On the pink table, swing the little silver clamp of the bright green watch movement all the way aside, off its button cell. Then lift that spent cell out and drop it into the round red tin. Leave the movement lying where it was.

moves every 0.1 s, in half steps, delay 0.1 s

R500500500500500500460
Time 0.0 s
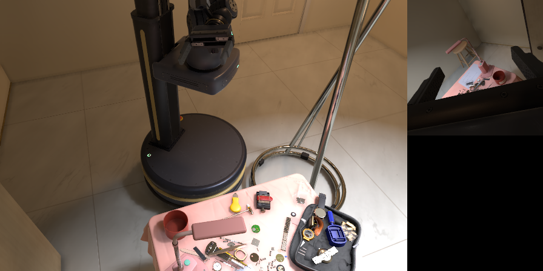C545 R498604421471519406408522533110e497528527

R504510491502502499460
R514524477507504498460
R521538464509504498460
R525548455511506497460
R529558447516508496462
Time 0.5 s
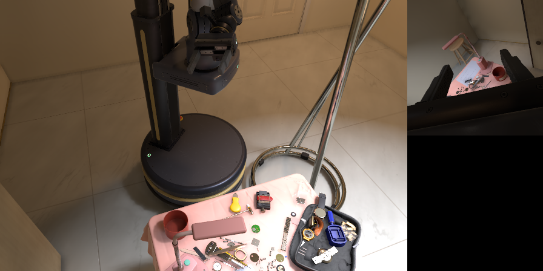C545 R502610415469525408409522536074e500528518

R536568439517508496500
R538572437517510496500
R538572437518510494500
R538572439518510494500
R536574439518510494500
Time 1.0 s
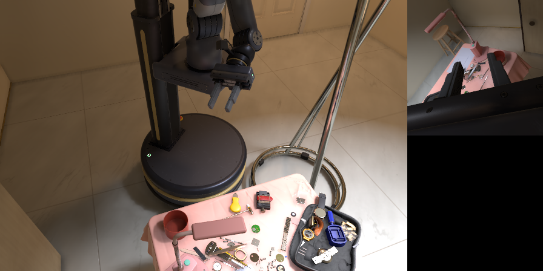C545 R511629398462541417414519548041e513533490

R536574439518508494500
R536572439518508494500
R538574439520510495500
R537574443520508495500
R537574443518508494500
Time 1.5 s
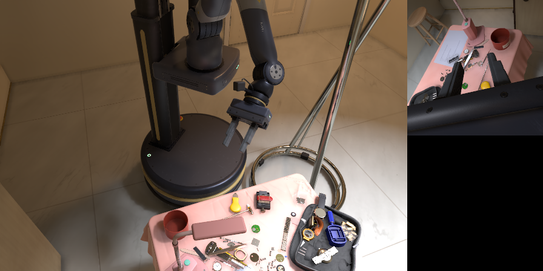C545 R522650381457556429420513559041e525546467

R535576443518510492500
R535578443518510492500
R534578445518510494500
R534580446518508494500
R533580448518508494500
